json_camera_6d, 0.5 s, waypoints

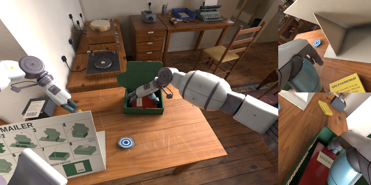R 27 59 774, -1 57 82, -100 -1 0, 119, tips 22 -27 145, 31 138 150, 6 138 151. L -357 88 649, 7 60 80, -84 -39 37, 62, tips 21 -2 154, 21 -113 155, 9 -55 93. Base. Head 29 49. Camera 1437, 0 -66 -75
{"right": {"position": [0.027, 0.059, 0.774], "rotation": [-0.008, 0.821, -0.571, -1.000, -0.012, -0.003], "gripper": 0.119, "thumb": [0.022, -0.027, 0.145], "index": [0.031, 0.138, 0.150], "middle": [0.006, 0.138, 0.151]}, "left": {"position": [-0.357, 0.088, 0.649], "rotation": [-0.532, 0.700, -0.476, -0.844, -0.388, 0.371], "gripper": 0.062, "thumb": [0.021, -0.002, 0.154], "index": [0.021, -0.113, 0.155], "middle": [0.009, -0.055, 0.093]}, "base": [0.000, 0.000, 0.000], "head": [0.498, 0.846]}

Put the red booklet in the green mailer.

{"right": {"position": [0.027, 0.078, 0.795], "rotation": [-0.009, 0.823, -0.568, -1.000, -0.012, -0.002], "gripper": 0.119, "thumb": [0.019, -0.020, 0.147], "index": [0.030, 0.119, 0.156], "middle": [0.007, 0.128, 0.153]}, "left": {"position": [-0.357, 0.088, 0.648], "rotation": [-0.532, 0.701, -0.475, -0.844, -0.388, 0.371], "gripper": 0.062, "thumb": [0.021, -0.002, 0.154], "index": [0.021, -0.113, 0.155], "middle": [0.009, -0.055, 0.093]}, "base": [0.000, 0.000, 0.000], "head": [0.496, 0.844]}
